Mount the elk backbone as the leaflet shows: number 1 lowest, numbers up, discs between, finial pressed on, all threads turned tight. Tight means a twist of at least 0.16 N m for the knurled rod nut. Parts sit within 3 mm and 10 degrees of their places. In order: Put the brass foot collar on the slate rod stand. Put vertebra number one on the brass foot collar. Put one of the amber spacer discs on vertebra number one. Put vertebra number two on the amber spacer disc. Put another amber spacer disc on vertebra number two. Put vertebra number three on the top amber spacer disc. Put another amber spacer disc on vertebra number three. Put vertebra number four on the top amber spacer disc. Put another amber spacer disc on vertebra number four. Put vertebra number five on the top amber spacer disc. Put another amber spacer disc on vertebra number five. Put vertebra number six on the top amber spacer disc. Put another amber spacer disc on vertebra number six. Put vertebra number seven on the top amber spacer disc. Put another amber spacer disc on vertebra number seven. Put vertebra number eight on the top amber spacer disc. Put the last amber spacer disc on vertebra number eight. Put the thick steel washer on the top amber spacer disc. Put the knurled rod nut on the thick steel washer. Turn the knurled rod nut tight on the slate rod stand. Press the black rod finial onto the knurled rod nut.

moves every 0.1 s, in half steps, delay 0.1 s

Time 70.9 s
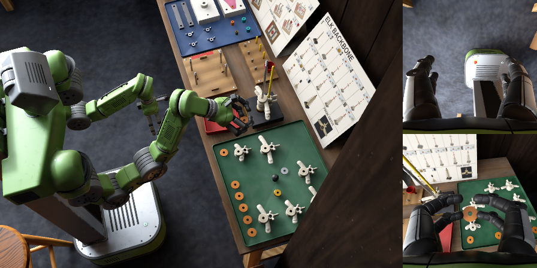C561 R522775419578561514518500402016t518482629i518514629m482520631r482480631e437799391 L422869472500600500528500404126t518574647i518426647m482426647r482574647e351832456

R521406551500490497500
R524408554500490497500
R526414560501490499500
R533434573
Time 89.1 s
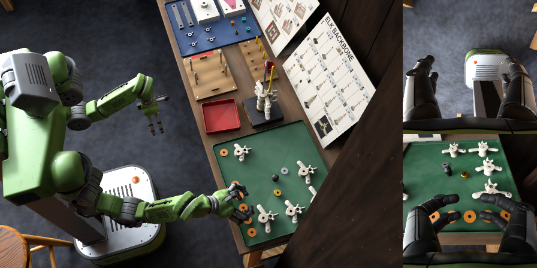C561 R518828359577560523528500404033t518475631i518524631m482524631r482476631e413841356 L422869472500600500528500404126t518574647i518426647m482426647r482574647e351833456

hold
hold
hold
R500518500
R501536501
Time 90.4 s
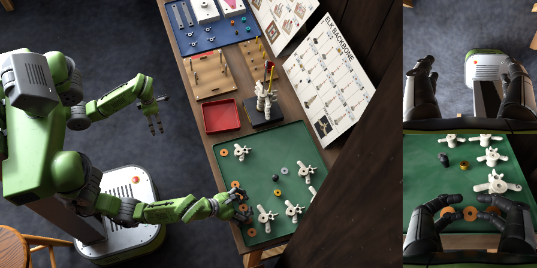C561 R518837359577560522528500404019t518482631i518518631m482520631r482480631e409845357 L422869472500600500528500404126t518574647i518426647m482426647r482574647e352833456

Rt500500498i500496497m500494497r500506497
hold
Rt500501499
R500498500i500498500
R500482500
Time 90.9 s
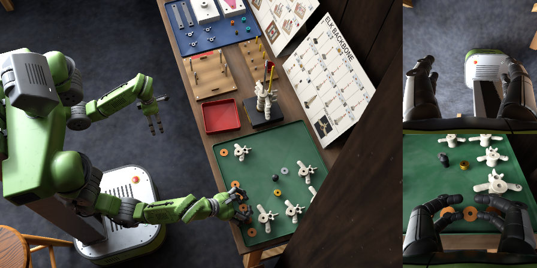C561 R518837359577560522528500404016t518482629i518514628m482520631r482481631e409845357 L422869472500600500528500404126t518574647i518426647m482426647r482574647e352833456

R499460501
R500436508
R502418520
R506414540
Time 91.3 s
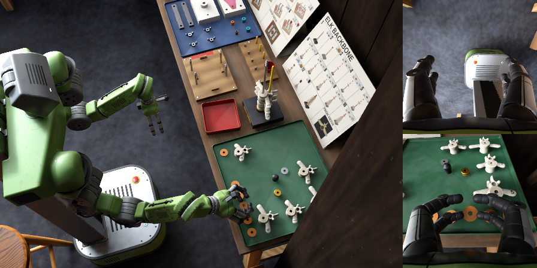C561 R519827361577560522528500404015t518482629i518513628m482520631r482481631e415839357 L422869472500600500528500404126t518574647i518426647m482426647r482574647e352833456

R511418560
R513422569
R515422570
R513420572
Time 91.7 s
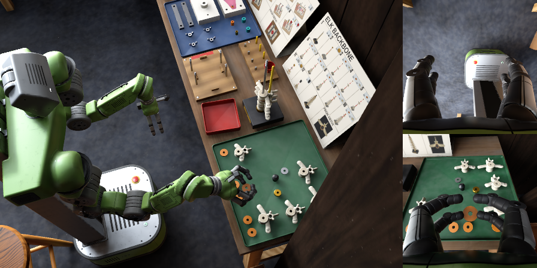C561 R521812372576560522528500404015t518482629i518513628m482520631r482481631e422831360 L422869472500600500528500404126t518574647i518426647m482426647r482574647e351833456

R512420570
R512422570
R512422570
R513422569
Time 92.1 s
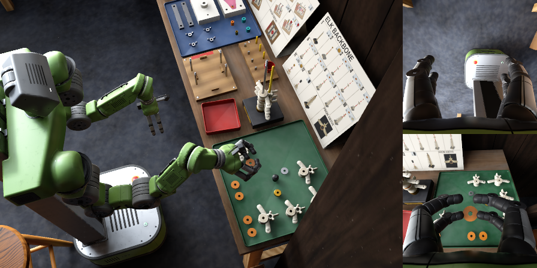C561 R525793389576561522528500404015t518482629i518513628m482520631r482481631e433815370 L422869472500600500528500404126t518574647i518426647m482426647r482574647e351833456

R513422569
R513422572
R512422570
R513422569
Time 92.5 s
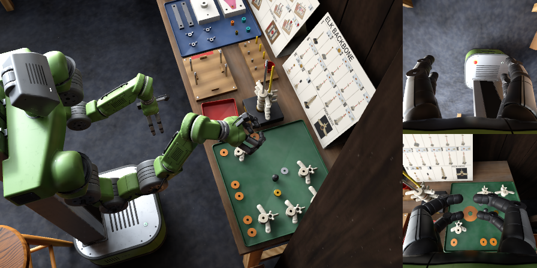C561 R528778403576561522528500404015t518482629i518513628m482520631r482481631e438803377 L422869472500600500528500404126t518574647i518426647m482426647r482574647e351833456

R513422569
R512422570e542442556 Le501498501
R513424572
R516430575
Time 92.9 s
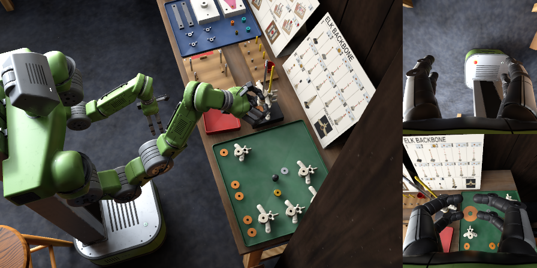C561 R531761418576561522528500404015t518482629i518513628m482520631r482481631e445787388 L422869472500600500528500404126t518574647i518426647m482426647r482574647e351832456

R515438580
R518454589
R520472595
R520488597
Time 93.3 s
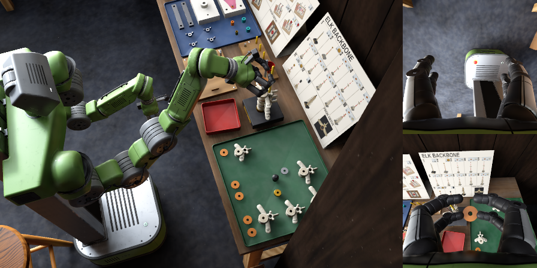C561 R536748436576561522528500404015t518482629i518513628m482520631r482481631e447770399 L422869472500600500528500404126t518574647i518426647m482426647r482574647e351832456

R519500593
R514510573
R510518547
R506526522
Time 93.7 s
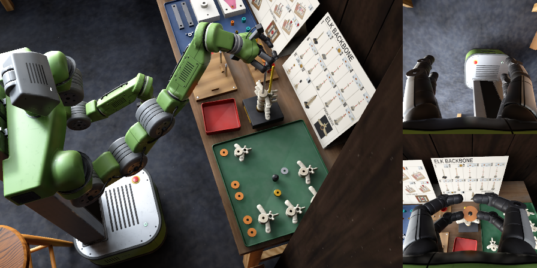C561 R540747456576561522528500404015t518482629i518513628m482520631r482481631e446760408 L422869472500600500528500404126t518574647i518426647m482426647r482574647e351832456

R503528506
R500520500
hold
hold
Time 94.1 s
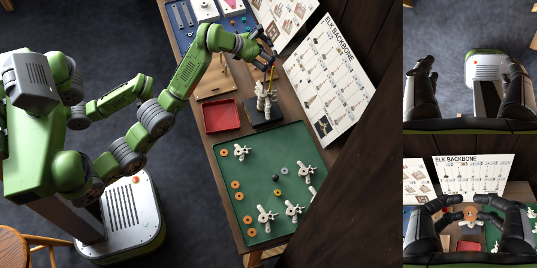C561 R541753459576560522528500404015t518482629i518513628m482520631r482481631e446764409 L422869472500600500528500404126t518574647i518426647m482426647r482574647e351832456

hold
hold
hold
R500500494
hold
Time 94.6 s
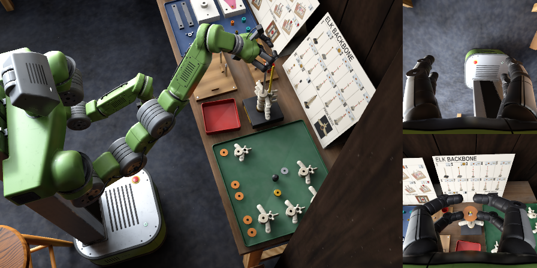C561 R541753459577560522528500404015t518482629i518513628m482520631r482481631e446765409 L422869472500600500528500404126t518574647i518426647m482426647r482574647e351832456

hold
hold
R496500498
R495504497
R496508498
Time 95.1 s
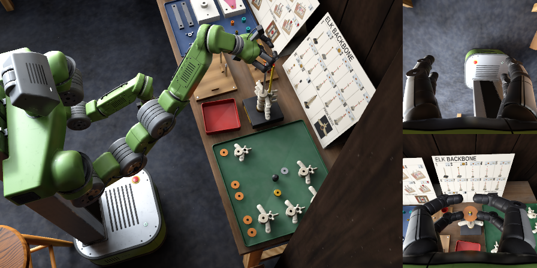C561 R541753459577560522528500404015t518482629i518513628m482520631r482481631e446765409 L422869472500600500528500404126t518574647i518426647m482426647r482574647e351832456

R499508499
hold
R497500497
hold
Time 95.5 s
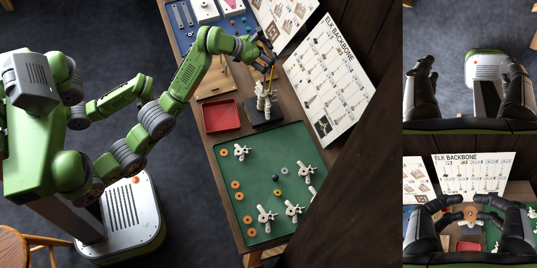C561 R541755459577560522528500404015t518482629i518513628m482520631r482481631e446767409 L422869472500600500528500404126t518574647i518426647m482426647r482574647e351832456

hold
hold
hold
R497516497
R497538497
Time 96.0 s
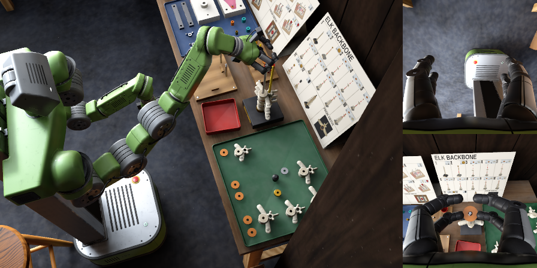C561 R540755459577560522528500404015t518482629i518513628m482520631r482481631e446768409 L422869472500600500528500404126t518574647i518426647m482426647r482574647e351832456

R499564499
R499578499
R499590499
R499594499
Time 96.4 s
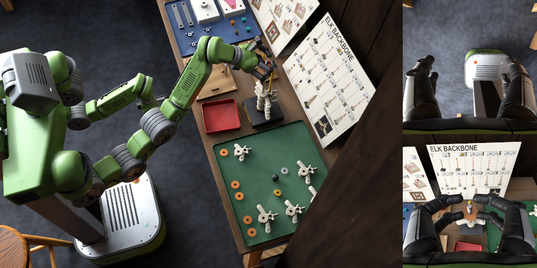C561 R540770459577560523528500404015t518482629i518513628m482520631r482481631e445784409 L422869472500600500528500404126t518574647i518426647m482426647r482574647e351832456

R500596497
R500594497
R499586499
R499574499
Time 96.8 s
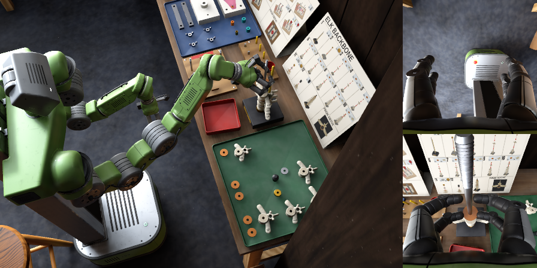C561 R540788459577560523528500404015t518482629i518513628m482520631r482481631e443797407 L422869472500600500528500404126t518574647i518426647m482426647r482574647e351832456

R499552499
R499534499i500501500
R499516499t500498500i500504500m500497498r500502498
R499506499t500494501i500510502m500503500r500497500
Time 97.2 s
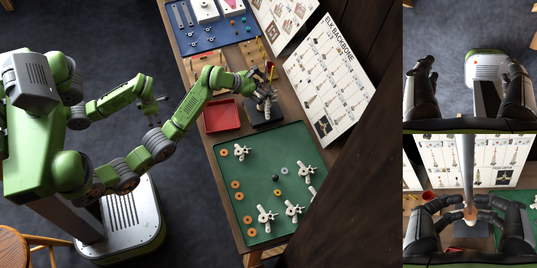C561 R540801459577560523528500404015t518482629i518513628m482520631r482481631e441806406 L422869472500600500528500404126t518574647i518426647m482426647r482574647e351832456

Rt500491502i500513502m500507500r500493500
Ri500511502m500508501r500492501
Rm500506500r500494500
Rr500497500
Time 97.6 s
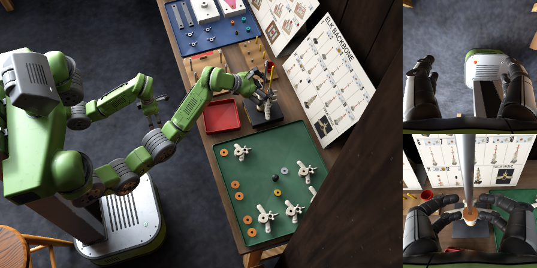C561 R540802459577560522528500404036t518473631i518525630m482526631r482474631e441806406 L422869472500600500528500404126t518574647i518426647m482426647r482574647e351832456

Rt500500499
hold
R495498497
R478494490
R460490482t500498500i500502500m500501500r500498500
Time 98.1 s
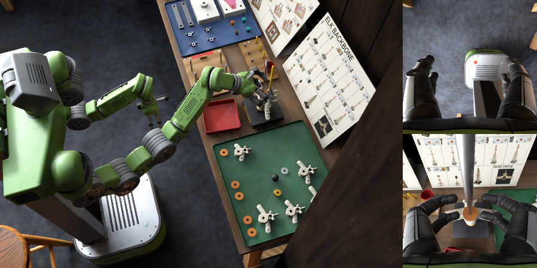C561 R540802459577560522528500404038t518473630i518527631m482528630r482473631e441806405 L422869472500600500528500404126t518574647i518426647m482426647r482574647e351832456

R455492462
R462498440
R486508416m500501500
R510516403
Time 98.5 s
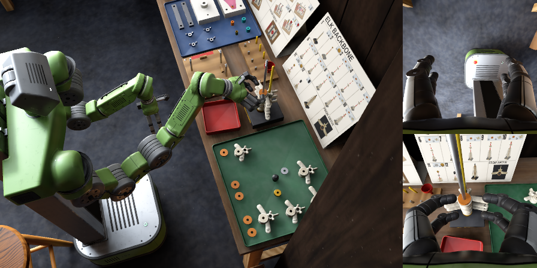C561 R531801449577560523528500404041t518471630i518529631m482529630r482471631e436814398 L422869472500600500528500404126t518574647i518426647m482426647r482574647e351832456

R520520396
R521520395
R523520396
R528522400
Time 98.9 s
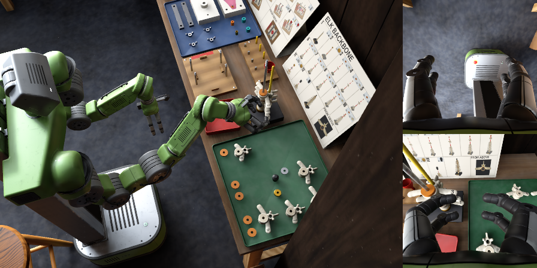C561 R536805427577560523528500404042t518471630i518529631m482529630r482471631e437820386 L422869472500600500528500404126t518574647i518426647m482426647r482574647e351832456

R539522406
R549524411
R556526415
R563526420
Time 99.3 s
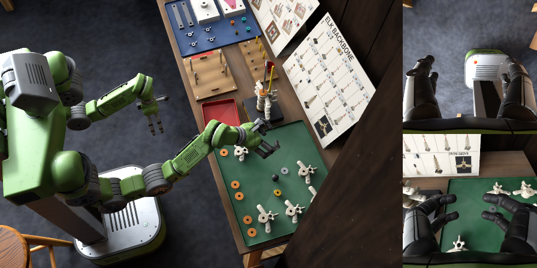C561 R544810409576560523528500404042t518471630i518529631m482529630r482471631e439822378 L422869472500600500528500404126t518574647i518426647m482426647r482574647e351832456

R565526423
R565526426
R567526424
R567526424
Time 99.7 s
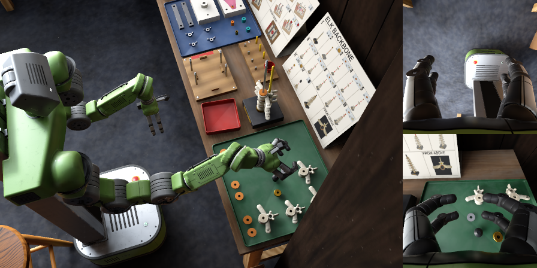C561 R558816392576561523528500404042t518471630i518529631m482529630r482471631e446820370 L422869472500600500528500404126t518574647i518426647m482426647r482574647e351832456

R565526426
R565524426
R562524428
R556522437
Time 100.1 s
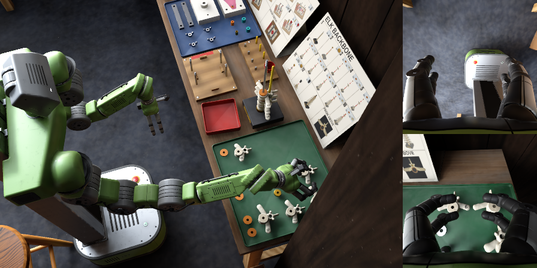C561 R573822375576561523528501404042t518471630i518529631m482529630r482471631e454814361 L422869472500600500528500404126t518574647i518426647m482426647r482574647e351832456

R542516451
R527508468
R512502487
hold
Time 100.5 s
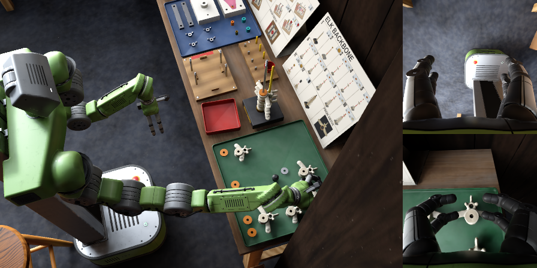C561 R584827363576561523528501404042t518471630i518529631m482529630r482471631e461807355 L422869472500600500528500404126t518574647i518426647m482426647r482574647e351832456

hold
hold
hold
R498496504
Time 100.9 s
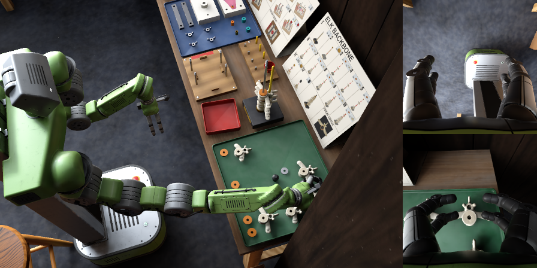C561 R584827363576560523528500404042t518471630i518529631m482529630r482471631e461807356 L422869472500600500528500404126t518574647i518426647m482426647r482574647e351832456

R497496505
R497496505
hold
hold
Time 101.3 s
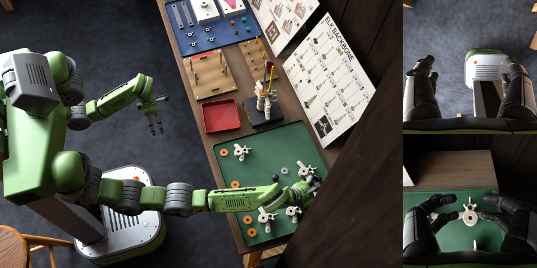C561 R584826364577560523528500404042t518471630i518529631m482529630r482471631e461807356 L422869472500600500528500404126t518574647i518426647m482426647r482574647e351832456

R497512497
R497526497
R499530499
R497526500t500504500i500497500m500497500r500503500
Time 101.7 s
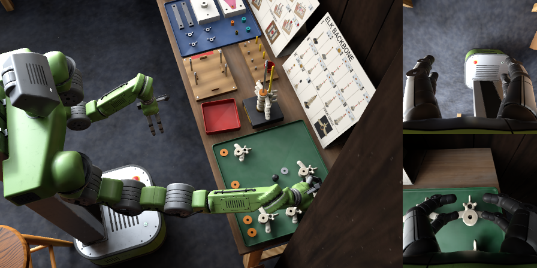C561 R584830364577560523528500404042t518471630i518529631m482529630r482471631e461809356 L422869472500600500528500404126t518574647i518426647m482426647r482574647e351832456

R497516500t500506500i500495500m500492500r500505500
R497506500i500495500m500493500
Ri500495500r500505500
Ri500495500m500495500r500505500
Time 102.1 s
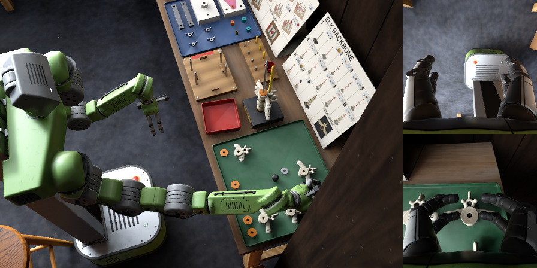C561 R584834363577560523528500404033t518476630i518525631m482524630r482475631e460811356 L422869472500600500528500404126t518574647i518426647m482426647r482574647e351832456

Rt500501500i500495500m500500501r500501500
Rt500502500m500501500r500499500
Rt500503501m500501500
Rt500499500i500499499m500497499r500503499
